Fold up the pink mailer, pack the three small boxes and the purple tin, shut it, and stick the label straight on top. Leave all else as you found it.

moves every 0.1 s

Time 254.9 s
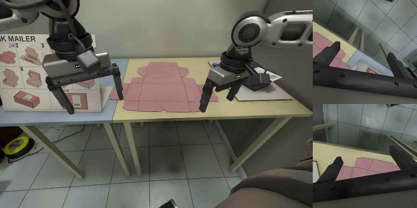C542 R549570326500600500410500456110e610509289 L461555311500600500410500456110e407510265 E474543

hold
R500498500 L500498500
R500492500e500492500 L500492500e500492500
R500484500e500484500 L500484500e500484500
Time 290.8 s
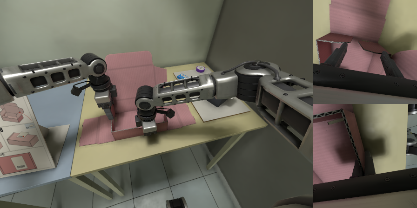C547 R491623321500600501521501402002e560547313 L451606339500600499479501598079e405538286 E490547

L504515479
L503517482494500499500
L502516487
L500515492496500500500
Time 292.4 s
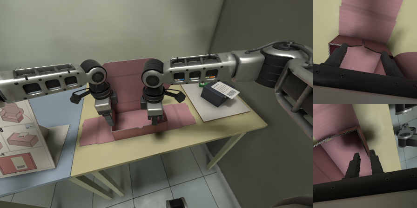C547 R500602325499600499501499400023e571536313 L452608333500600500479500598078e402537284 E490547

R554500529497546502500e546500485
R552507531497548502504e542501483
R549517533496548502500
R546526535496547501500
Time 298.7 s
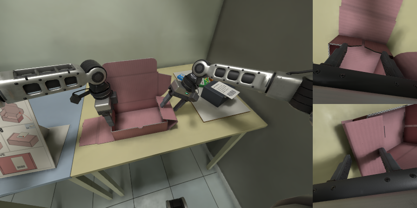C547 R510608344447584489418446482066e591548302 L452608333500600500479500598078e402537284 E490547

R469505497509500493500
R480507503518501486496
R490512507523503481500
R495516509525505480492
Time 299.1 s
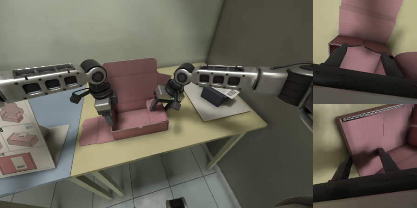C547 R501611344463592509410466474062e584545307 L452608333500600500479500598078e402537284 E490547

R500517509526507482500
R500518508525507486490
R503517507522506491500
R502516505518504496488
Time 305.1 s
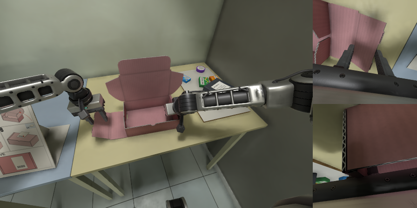C547 R519621352488583555402500479011e590547304 L440610330509600502403510480049e391541274 E490547

L505478503500501500500
L477491497499500502468e488490489
R502517501503499500500 L459507493499500505500e484493484
Re498507499 L455519492498500507486
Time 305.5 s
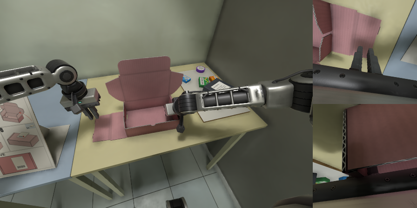C547 R519621352488583555402500479011e590547304 L434606329506600502402506481012e388537272 E490547

L470528495498500506500
L488531499499500504500
L499528501
L500522502
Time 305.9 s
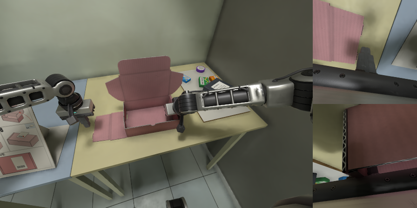C547 R519621352488583555402500478011e589546304 L426617327500600500402500481000e388541270 E490547

L501519502
L502517502
L505510502
L508504503500500499500
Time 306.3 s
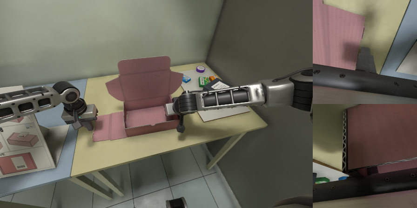C547 R519621352488583555402500478011e589546304 L426624328500600500402500481000e390544271 E490547

L508498503500500497500
L506493503501500495500
L507487503501500493500
L510483503501500492500
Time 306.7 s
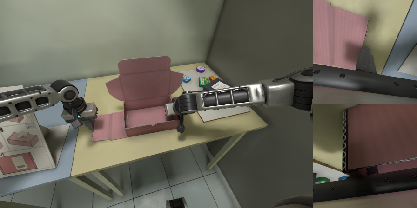C547 R519621352488583555402500478011e589546304 L428622328504600501402504480000e389544270 E490547

L514480504501500492500
L517479505501501493500
L514486504501501496500
hold
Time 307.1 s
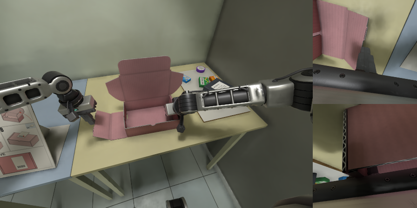C547 R519621352488583555402500478011e589546304 L432613329512599502403513481000e387541269 E490547

hold
hold
L513493504501500495510
L521483506502501491535
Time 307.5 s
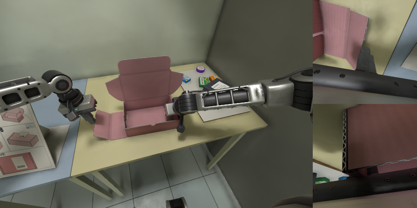C547 R519621352488583555402500478011e589546304 L433611329514599503403515480000e387541269 E490547

L525482507502501488500
L525489507502500486527e498501497
L527495507503500484500e499505497
L531501508504500482508e502512499
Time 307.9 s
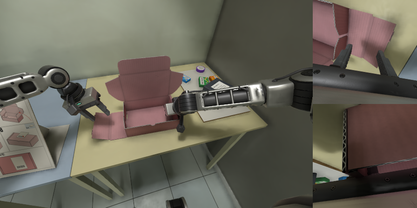C547 R519621352488583555402500478011e589546304 L444605331534594507408535482058e387542268 E490547

L539507509503500482500e507517503
L544510510503500484500
L545509511502500491500
L540507510501500499500
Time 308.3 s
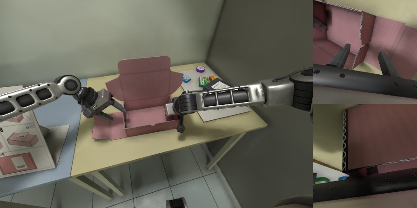C547 R519621352488583555402500478011e589546304 L462608335553584510417554484066e392549272 E490547

L529505511506499510500
L517506511511498519496
L508511510514497526500
L501516509515495530492
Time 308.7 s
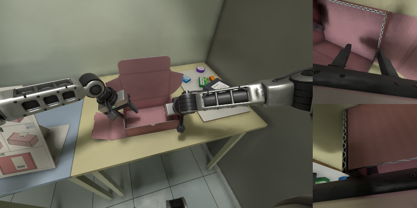C547 R519621352488583555402500478011e589546304 L470611338531592523407534488062e400546280 E490547

L497516508516493527500
L495515507517492523489
L494513505516493517500e517504509
L494512503514495513490
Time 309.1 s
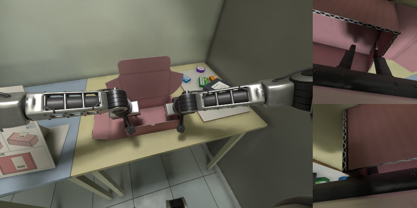C547 R519621352488583555402500478011e589546304 L469616341496588548402505483043e409546286 E490547

L493513501511497507500
L494514498507499503490
L493513495
L493512494499500500477
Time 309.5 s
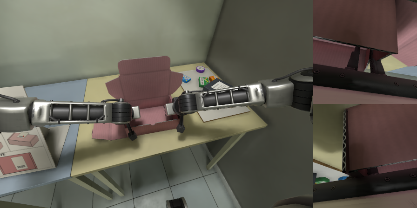C547 R519621352488583555402500478011e589546305 L466617342488580559402500481023e410547286 E490547

L493510494498500499500
L498508495
L499507495
L500505496
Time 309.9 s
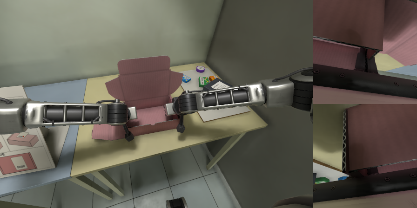C547 R519621352487583555402500478010e589546304 L464617341488580559402500481002e407547285 E490547

hold
hold
L501505497498500499520
hold
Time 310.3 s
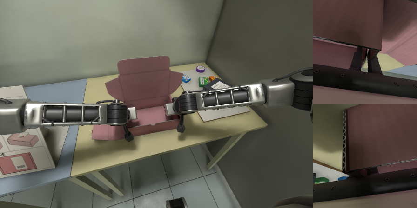C547 R519621352487583555403500478010e589546304 L464617341488580559402500481022e407547285 E490547

hold
hold
L501502498497500500500
L501489495491500498500
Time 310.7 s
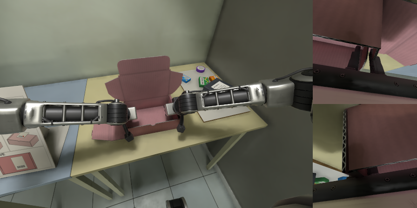C547 R519621352487583555403500478010e589546304 L464616340488581557402499481022e407547285 E490547

L501475491485500497500e492477501
L499465491482499496500e493471502
L496466490480499496490
L480475488478500495500
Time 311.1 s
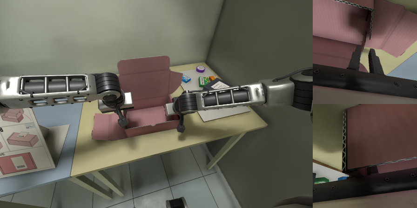C547 R519621352487583555403499478010e589546304 L462602335493594533402500480012e404537285 E490547

L461485487478500495481
L445498487480499496500
L438508488483499497500
L440518488486499497500e474503474
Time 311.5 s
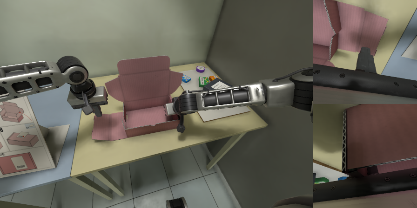C547 R519621352487583555403500478010e589546304 L439602329499600507402500479000e392534276 E490547

L448525490490500498500e481504479
L466531494495500499500
L483534498
L496534500
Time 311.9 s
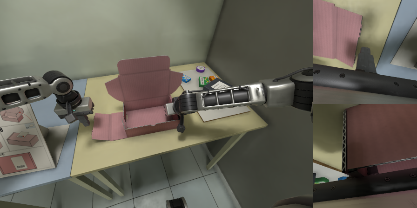C547 R519621352487583555403500478010e589546304 L426615326500600500402500479000e387538270 E490547

L503529502500500500500
L509516504501500497500
L512502504501500493500
L514490504502500491500
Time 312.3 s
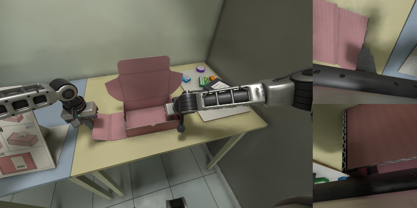C547 R519621352487583555403500478010e589546304 L430619327507600501403507479000e388542270 E490547

L516484505502500491510
L520481506502500491500
L525481506502501489527
L522482506502500489500
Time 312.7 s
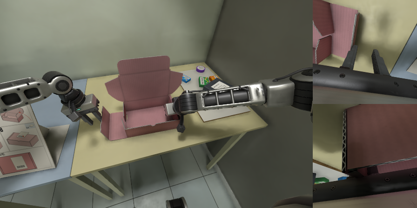C547 R519621352487583555403500478010e589546304 L437611329521598505404522480035e387541269 E490547

L522485506503500487523e498498498
L527490507503500484500
L533495508503500483508
L539502510503500483500
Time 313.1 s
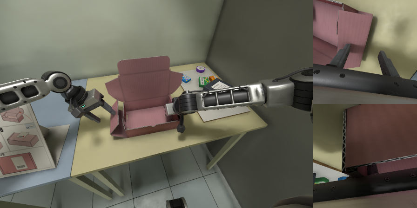C547 R519621352487583555403500478010e589546304 L448607331540591509411541481066e386543268 E490547

L544506511503500484500
L544507511502500490500
L541507511502500499500
L530506511506500510500e520493523
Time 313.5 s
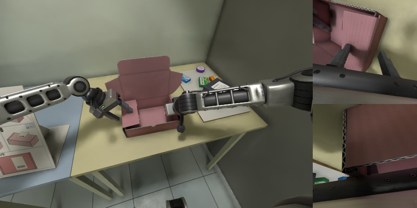C547 R519621352487583555403500478010e589546304 L466608335553584512418554483066e393549273 E490547

L517507511510499520496
L507512511513497527500
L501517510514494530491
L497517508515493528500
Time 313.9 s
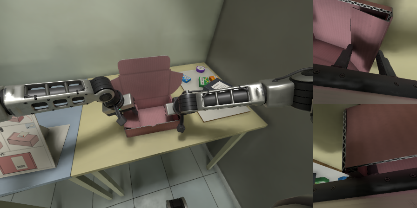C547 R519621352487583555402500478010e589546304 L470613339514594533403519485055e402542283 E490547

L497517507516493523490
L495517505516494517490
L496516504515495512490
L494513502511497507490
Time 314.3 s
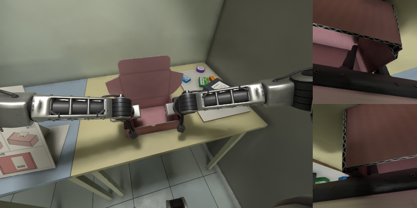C547 R519621352488583555402500478011e589546304 L467618340488584554402500479035e411545287 E490547

L496511501507499502490
L494507500504500500490
L495505500501500500490
L493504499499499501490
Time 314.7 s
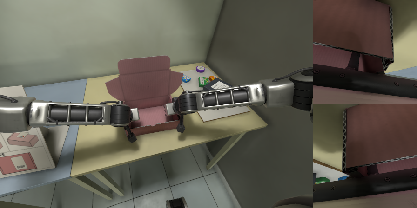C547 R519621352487583555402500478011e589546304 L466619340488581558402501480021e409547286 E490547

L493502499500500501490
L493500499500500501490
L494499500500499501491
L495499501500499501492
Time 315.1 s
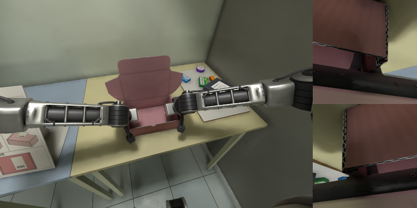C547 R519621352487583555403499477010e589546304 L465618339488581558402501479014e408546286 E490547

L496500502500500501493e499494501
L497500502500500501494e500496501
L497500502500499501495
L497501502500499500495
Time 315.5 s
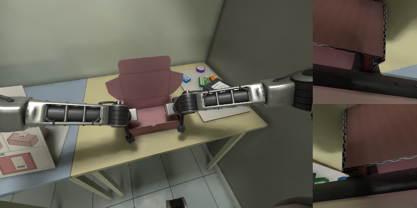C547 R519621352487583555403499478010e589546304 L464618339488581558402500479009e408545286 E490547

L498501502500500500495
hold
hold
hold
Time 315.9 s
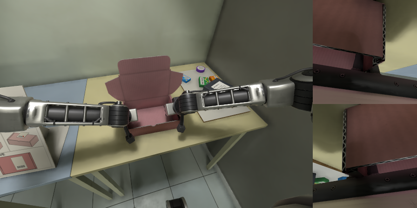C547 R519621352487583555403499478010e589546304 L464618339487581558402499479008e409546286 E490547

hold
hold
L499502502
L499508502
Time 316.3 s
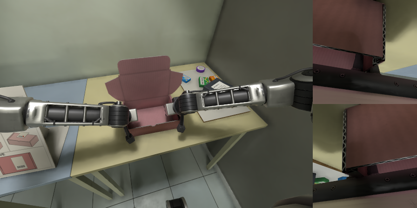C547 R519621352487583555403499478010e589546304 L464618339487581558402499480008e409546286 E490547

L499512502
L499517502
L499522502
L499525502
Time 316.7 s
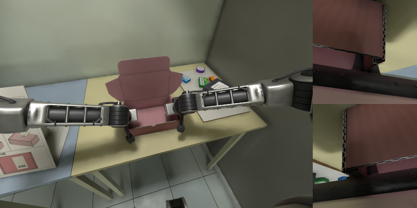C547 R519621353487583555403499478011e589546305 L464619340488581558402500479008e409547287 E490547

L499526502
L498527502
hold
hold
L499527502500500500510
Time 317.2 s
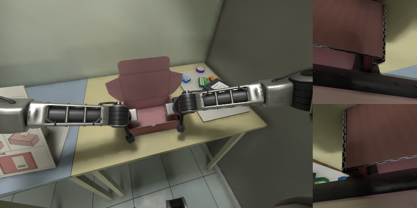C547 R519621353487583555403499478010e589546305 L464619340488581558402500479011e408547287 E490547

hold
hold
L497519503501499501500
hold
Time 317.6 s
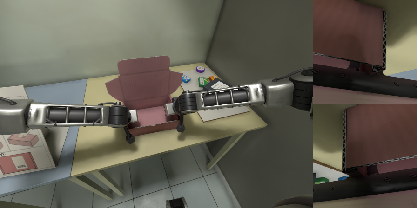C547 R519621352487583555403499478010e589546305 L465621340490582556402501480018e408547286 E490547

L496518504502499502493
L496518504
hold
hold
hold
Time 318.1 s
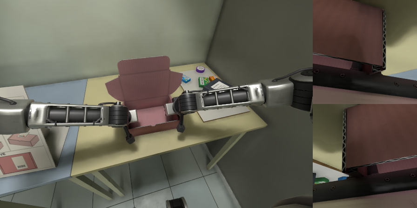C547 R519621352487583555403499478010e589546305 L464621339489583555402501480011e408547286 E490547

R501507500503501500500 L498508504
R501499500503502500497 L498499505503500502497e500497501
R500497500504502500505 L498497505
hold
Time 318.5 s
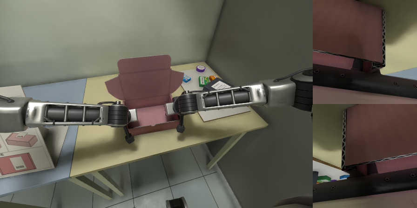C547 R519619351489581557402500480009e590546303 L464619339489581557402500481009e408546285 E490547

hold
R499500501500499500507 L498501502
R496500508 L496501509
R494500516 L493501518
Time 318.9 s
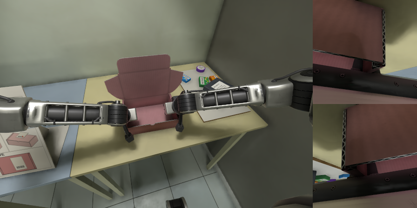C547 R518620353488581558402500480009e589546304 L463619341488581557402500481009e408546285 E490547

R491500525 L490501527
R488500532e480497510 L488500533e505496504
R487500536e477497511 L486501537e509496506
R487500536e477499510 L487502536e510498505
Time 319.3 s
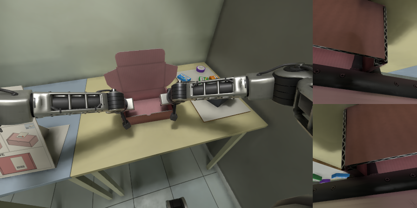C547 R513620367489582557402500480009e581546308 L458619356488581557402500480011e410544287 E490547

R490499530e481500507 L489502529
R492499523e485500505 L492502522
R496499512 L496502512
R498499505501500501500 L498502504
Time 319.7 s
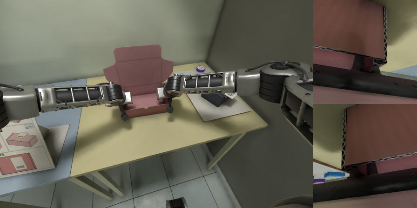C547 R511620375489582557402500480009e574546310 L456619363488581558402500480009e413544288 E490547

R500499501
hold
R500500500501500501511 L500502500500499500511
hold
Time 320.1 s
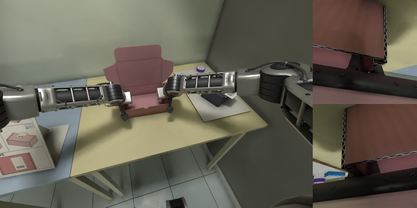C547 R511619375488581557402500480015e574546310 L456619364488581558402500480020e413544288 E490547

hold
hold
L501502499
R498500500 L503501499
R497496499 L504498500
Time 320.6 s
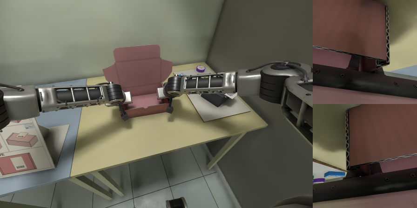C547 R511619375488581558402500480020e574546310 L455619364488581558402500479020e414544288 E490547

R497482499 L504486500
R499465499499500500513 L502469499500501500500
R498444490498498499500e513469501 L498450491499503500500e481469496
R497432478497496499535e517461499 L495439481497507500500e472461490
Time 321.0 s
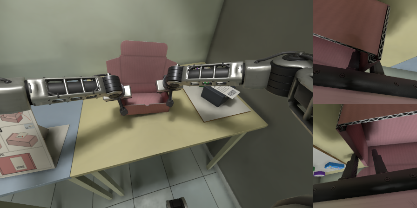C547 R509605373488582556402500479033e578539310 L456607362489581557402500481020e410537287 E490547

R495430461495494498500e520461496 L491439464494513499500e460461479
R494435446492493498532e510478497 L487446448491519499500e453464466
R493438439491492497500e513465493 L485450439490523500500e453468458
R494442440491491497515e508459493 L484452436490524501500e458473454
